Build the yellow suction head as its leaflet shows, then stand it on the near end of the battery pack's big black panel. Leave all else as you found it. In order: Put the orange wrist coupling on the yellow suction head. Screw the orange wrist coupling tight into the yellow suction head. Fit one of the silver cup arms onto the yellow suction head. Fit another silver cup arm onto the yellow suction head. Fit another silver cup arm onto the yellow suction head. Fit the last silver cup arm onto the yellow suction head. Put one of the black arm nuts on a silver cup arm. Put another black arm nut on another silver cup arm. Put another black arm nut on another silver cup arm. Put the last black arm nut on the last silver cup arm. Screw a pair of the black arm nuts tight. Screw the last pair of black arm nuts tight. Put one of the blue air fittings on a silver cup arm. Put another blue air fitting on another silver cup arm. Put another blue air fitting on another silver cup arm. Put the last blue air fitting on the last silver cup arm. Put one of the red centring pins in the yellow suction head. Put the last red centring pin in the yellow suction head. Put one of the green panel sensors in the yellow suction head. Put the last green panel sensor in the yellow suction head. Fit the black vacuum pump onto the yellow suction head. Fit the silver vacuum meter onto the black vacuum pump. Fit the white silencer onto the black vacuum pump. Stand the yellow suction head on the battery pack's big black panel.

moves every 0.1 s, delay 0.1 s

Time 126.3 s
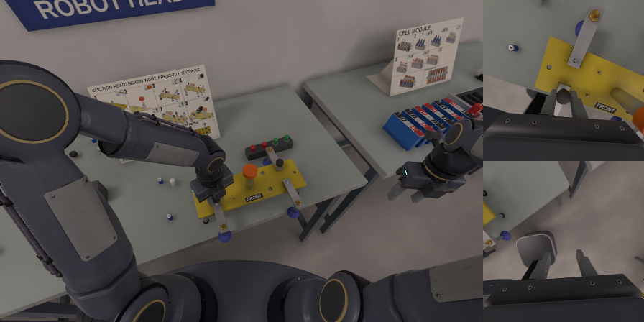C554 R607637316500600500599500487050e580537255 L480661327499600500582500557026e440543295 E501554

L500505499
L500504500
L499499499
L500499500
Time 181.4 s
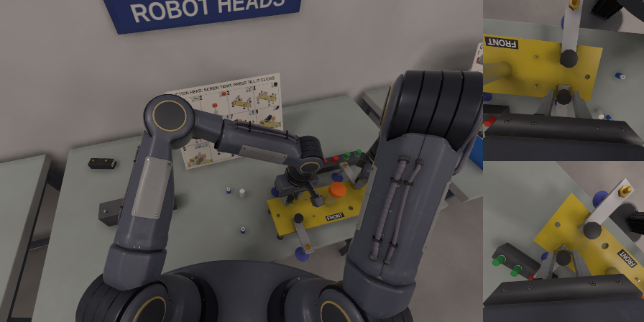C554 R598664344500600500470500405036e561550302 L538664329500600500411500455035e464580329 E501554

R499499500500445500500 L499500499500446500500
R499499499500443500500 L499499499500445500500e505489494
R499499499500444500500 L499499498500446500500
R499499499500445500500 L499499499500447500500
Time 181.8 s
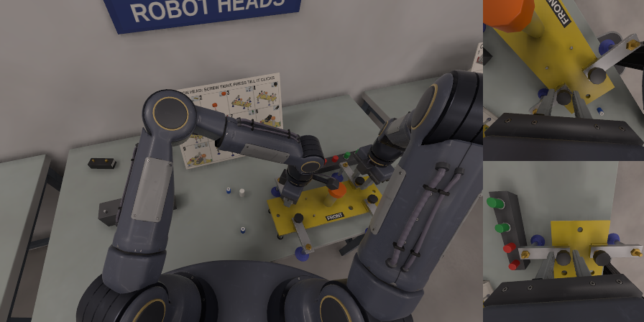C554 R598664344500600500550500413036e570548298 L538664329500600499470499405035e466575326 E501554

R499499499500444500500 L499499499500446500500e506489492
R499499499500443500500 L499499499500445500500
R499499499500444500500 L499499499500446500500
R499499499500445500500 L499499499500447500500e507490491
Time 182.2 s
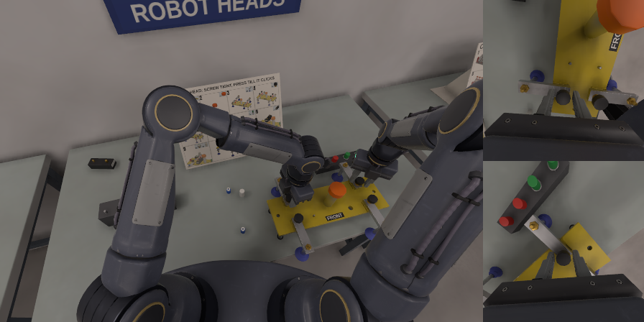C554 R598664344500600500597500478036e577549294 L538664329500600499546499411035e468569322 E501554

R499499499500443500500 L499499499500445500500
R499499499501443500500 L499500499500445500500
R499499499501444500500 L499499499500447500500
R499499499500444500500 L499499499500446500500e508490489
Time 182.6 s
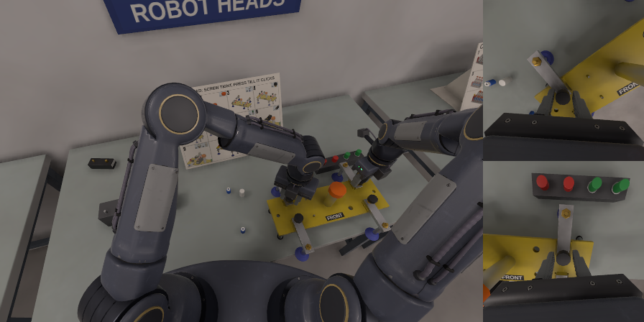C554 R598664344500600500587500548036e581549292 L538664329500600499593500463035e471566319 E501554

R499499499500444500500 L499499499500446500500
R499499499500444500500 L499500499500446500500
R499499499500444500500e508503497 L499499499501446500500
R499499499500444500500 L499499499500446500500
